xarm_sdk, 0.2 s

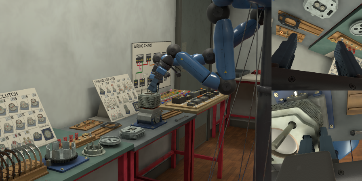R 583 134 964, -1 15 -99, 25 -96 -15, 15. L 362 391 1063, 44 27 -86, -58 81 -5, 68. Base. Camera -901 1708 1349, 72 -68 -17, -69 -73 0
right.set_servo_cartesian([582.5, 134.4, 963.7, -171.6, -1.7, 14.3])
right.set_gripper_position(137)
left.set_servo_cartesian([362.3, 391.1, 1063.4, -176.8, 30.9, -142.5])
left.set_gripper_position(616)
base.move(0.0, 0.0, 0.0)

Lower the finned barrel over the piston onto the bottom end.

right.set_servo_cartesian([582.8, 134.3, 962.0, -170.4, -1.8, 14.0])
right.set_gripper_position(23)
left.set_servo_cartesian([361.7, 390.5, 1064.1, -176.8, 31.0, -142.5])
base.move(0.1, 0.0, 0.0)
